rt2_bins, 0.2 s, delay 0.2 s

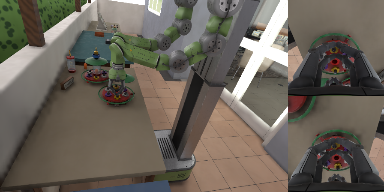R 486 -74 109, -1 0 -100, -100 6 1, 0, tips 18 -7 146, 18 6 146, -18 6 146, -18 -6 146. L 496 85 110, 0 0 -100, 100 -3 0, 0, tips 18 6 146, 18 -7 146, -18 -6 145, -18 7 146. Base. Camera 544 878 611, -22 -81 -54, -97 18 13

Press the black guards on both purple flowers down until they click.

0 119 130 128 128 130 99 255 128 128 128 128 128 128 128 128 128 128 128 128 136 126 128 126 125 111 255 128 128 128 128 128 128 128 128 128 128 128 128 128 128 128
